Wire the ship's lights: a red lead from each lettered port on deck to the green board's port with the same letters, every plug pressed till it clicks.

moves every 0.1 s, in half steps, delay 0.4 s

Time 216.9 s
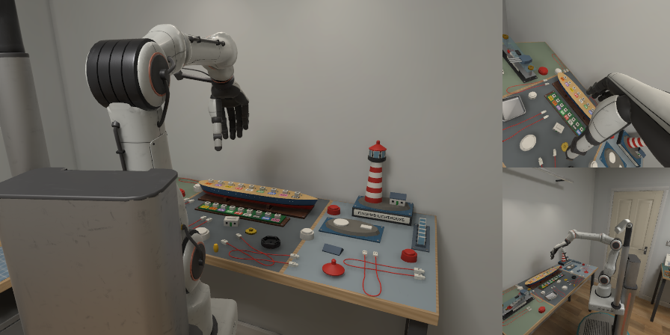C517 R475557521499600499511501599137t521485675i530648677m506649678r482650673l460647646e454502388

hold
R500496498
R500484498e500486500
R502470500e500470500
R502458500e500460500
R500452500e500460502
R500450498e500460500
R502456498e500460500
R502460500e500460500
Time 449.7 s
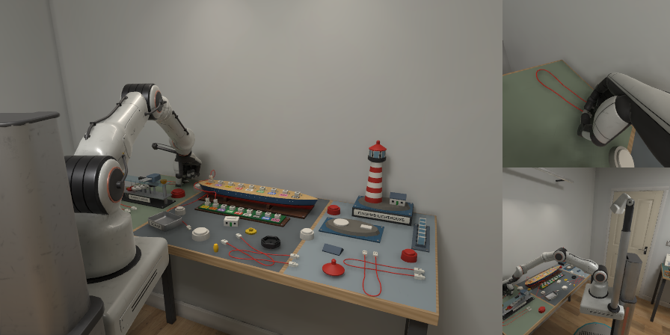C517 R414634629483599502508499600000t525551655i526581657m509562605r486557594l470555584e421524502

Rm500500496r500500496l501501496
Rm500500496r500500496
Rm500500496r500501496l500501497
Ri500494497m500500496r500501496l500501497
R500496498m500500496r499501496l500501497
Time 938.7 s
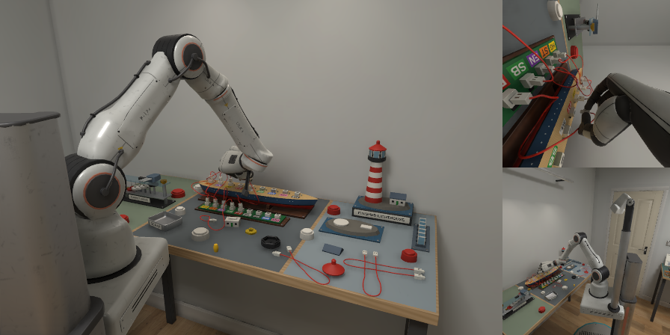C517 R486609581525559577411484542000t524554654i526581656m509565587r486562578l468560571e457495468

R498502498
R500502496
R500502496t502514494i502486493m500499501r500500501l501500501
R498502500t503516492i503484491
R498502500t503519490i504481489
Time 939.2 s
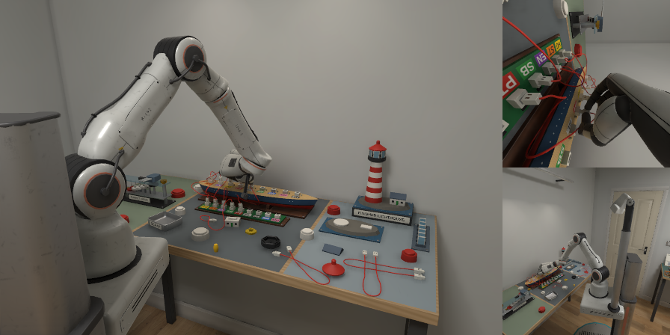C517 R487612581528559575411486544000t524554654i526581656m510565588r486562579l468560571e457496469

R500504498t504521489i504479488
Rt504523487i505477486
Rt505524486i505476485
hold
hold
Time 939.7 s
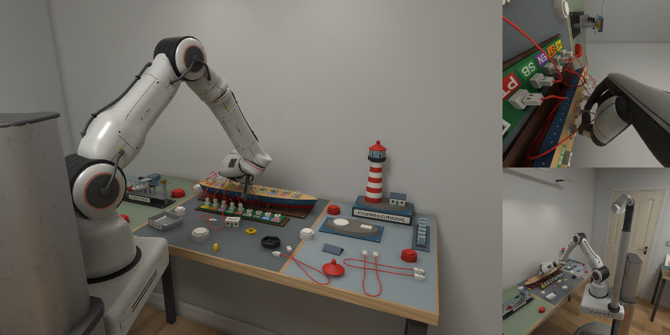C517 R487613581528559575412486544000t524554654i526581656m510564589r486561580l469560572e457496469

R498504500500500502500
R500506500
R500508498500500502500
R500510498502500502500
R500512498502500504500
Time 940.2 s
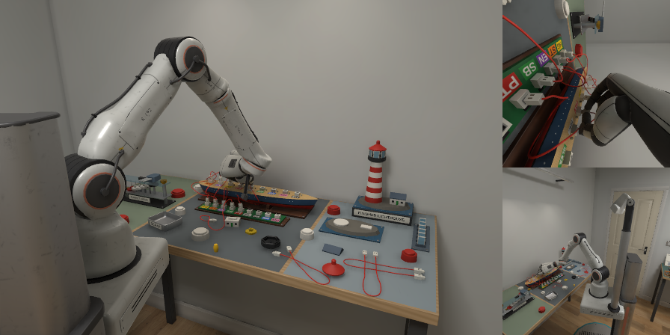C517 R487613581528559575412486544000t523554654i526581656m510564589r486561580l469560572e457496469

R500514498
hold
hold
R500510498500500504500
R500512498502500506500
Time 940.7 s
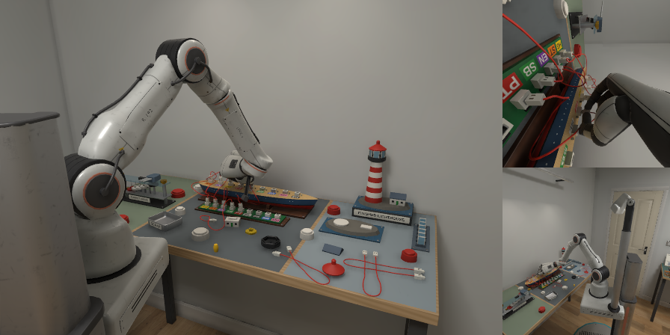C517 R487613581526559576412483544000t523554653i526581656m510564589r486561580l469560572e458498470

R500514498502502506500
R498514498502502504500
hold
hold
R500506498t505524487
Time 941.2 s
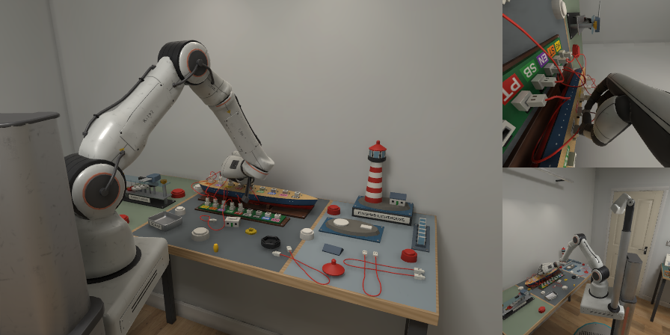C517 R487614581524559577412480544000t523554653i526581656m510564589r486561580l469560572e459499470

R500502498t504517492i503482490m500499503r500499502l501499502
Rt503503498i501495497m499499508r500498504l501498505
Rt502494501i500504500m499496512r500497512l502496508
Rt502492501i499506500m500499507r500497510l501497509
R500502500500500500500t502492502i499506501m500500503
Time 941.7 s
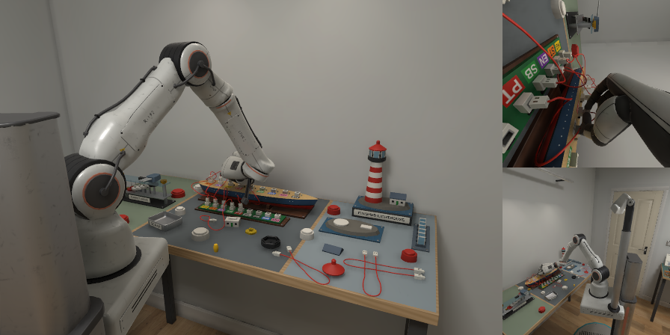C517 R487614581524559577413478544000t523555653i526581656m510564589r486561580l469560572e460499470

R498494502492498495500t502493502m500500503r500500503
R496484504481498489500t503494502i499505502m500500503r500500502l500500502
R496478504477498486500t502496501m500500503
R496476504477498486500t500501500m500501503
R498482502485500491500i500500501
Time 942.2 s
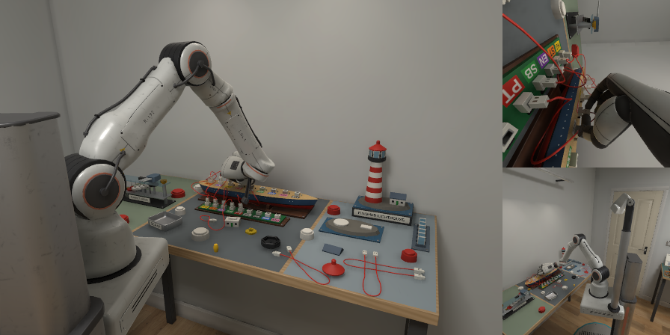C517 R487614581524560577413479544003t523549654i525584655m509561600r486557592l470555583e459499470

Rt499503500i500499500
hold
Ri500498499
hold
hold
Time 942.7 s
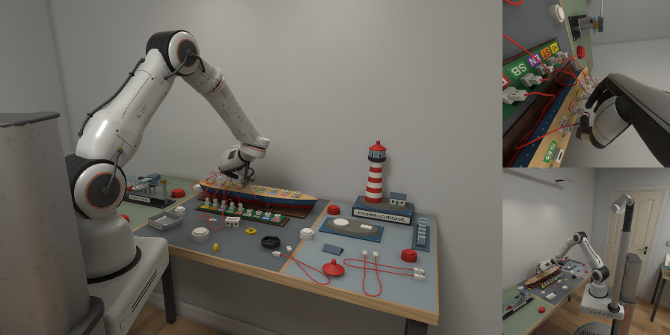C517 R487610582529569566410495544008t525546655i525589658m509561605r486557594l469555585e453493468

hold
R500498496
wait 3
R500498498t500504500i501494500
R502496496
Rt500504500i501494500
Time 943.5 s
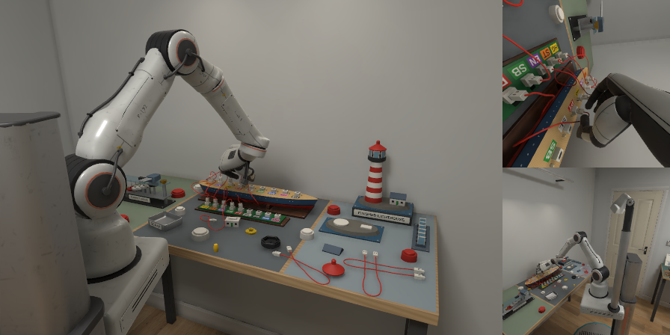C517 R487610581529569566411495544006t525547655i525587657m509561605r486557594l469555585e453493468

Rt500503499i501494499
Rt500503499i501494499
R498500498t500504500i500500499
R500502498
R500504498t500502498i500496498l501500499
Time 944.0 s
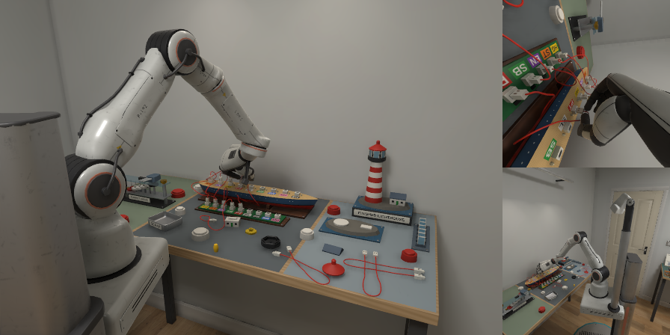C517 R487610581529569566411495544000t525551655i526581657m509561605r486557594l469555585e453493467

R500506500t501508495i502488495m500500496r500500497l501501497
R498506498t502515491i503482491m500499495r500500496l501501496
R500508498t503517491i504481490m500500495r500500496l501501496
R500512498i502481489m500500495r500500496l501501496
R502514498t504518490m500500495r500500496l501501497
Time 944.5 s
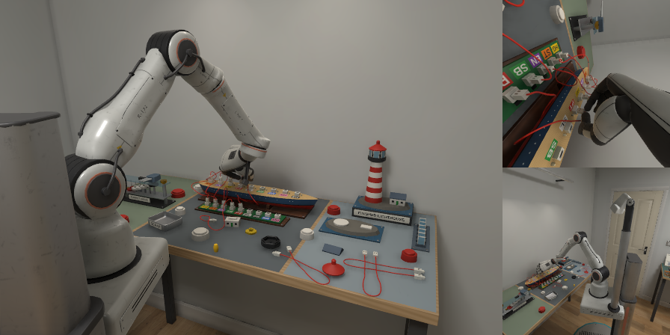C517 R487611581529569566411495544000t524554655i526579656m509561605r486557594l470555584e453493468

R500514498m500500496r500501496l500501497
Rm500500496r499501496l500501497
Rt504517491i503480488m500500496r499501496l500501497
hold
Rm500501497r500501497l500501497
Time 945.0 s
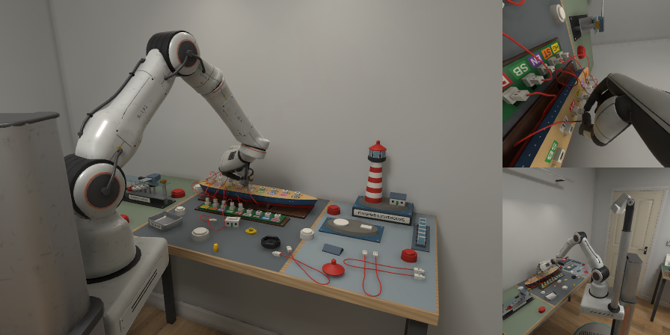C517 R487611581529569567411495544000t523554654i527579657m509561596r486557587l470557578e453493468

hold
R502506498t504512494i502486492m500500502r500500501l501500501
R500502498t503501498i500498497m500500509r500500505l501499505
R500498498t503494500i500506499m500499508r500498512l500499507
Rt502493501i499507500l500498505
